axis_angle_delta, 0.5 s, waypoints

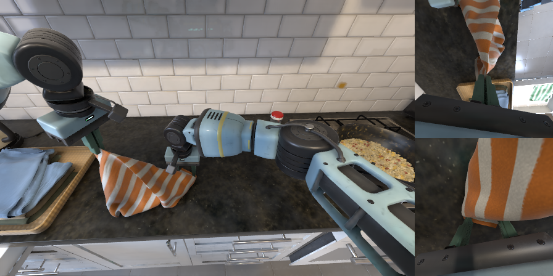R 485 82 924, 0 0 -100, 1 100 0, 49. L 408 275 1141, 7 20 -98, -94 35 1, 2. Base. Head 0 42. Camera 143 0 1410, 74 0 -67, 0 -100 0

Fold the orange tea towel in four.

right position: -0.1 0.0 -0.3; gripper: 4.1
left position: 0.0 0.0 0.0; gripper: 0.2
base: 0.0 0.0 0.0
